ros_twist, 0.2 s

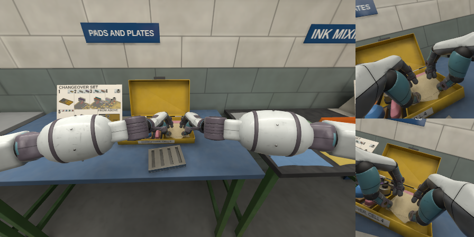R 821 -31 921, 38 37 -85, 89 8 44, 25, tips 21 35 153, 30 81 154, 6 81 154. L 819 47 924, 39 -37 -84, -89 6 -44, 26, tips 21 -35 153, 30 -81 154, 6 -81 154. Base. Camera 258 0 1300, 88 0 -48, 0 -100 0

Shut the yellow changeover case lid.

right_twist: {linear: {x: -0.036, y: -0.029, z: 0.072}, angular: {x: 0.00, y: 0.00, z: 0.00}}
right_gripper: {position: 0.025}
right_thumb: {thumb_x: 0.000, thumb_y: 0.000, thumb_z: 0.000}
right_index: {index_x: 0.000, index_y: 0.000, index_z: 0.000}
right_middle: {middle_x: 0.000, middle_y: 0.000, middle_z: 0.000}
left_twist: {linear: {x: -0.033, y: 0.027, z: 0.074}, angular: {x: 0.00, y: 0.00, z: 0.00}}
left_gripper: {position: 0.025}
left_thumb: {thumb_x: 0.000, thumb_y: 0.000, thumb_z: 0.000}
left_index: {index_x: 0.000, index_y: 0.000, index_z: 0.000}
left_middle: {middle_x: 0.000, middle_y: 0.000, middle_z: 0.000}
cmd_vel: {linear: {x: 0.000, y: 0.000}, angular: {z: 0.00}}
